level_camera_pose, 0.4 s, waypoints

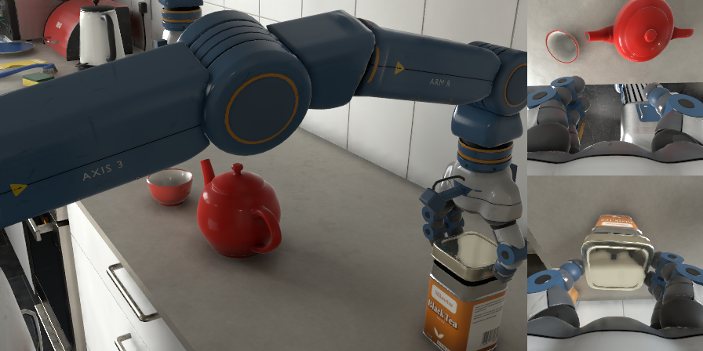R 264 383 661, 7 100 5, -44 -2 90, 75, tips 0 -48 116, 15 50 117, -15 50 117. L -123 280 940, 0 100 0, 55 0 -84, 69, tips 0 47 116, 15 -45 117, -15 -45 117. Camera 528, 0 40 92, 100 0 0
R566596415507600505456498590075t500500500i500500500m500500500 L469570485500600500555500416069t500500500i500500500m500500500

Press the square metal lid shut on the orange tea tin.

R566598415507600505456498590061t500523495i500479498m500478497
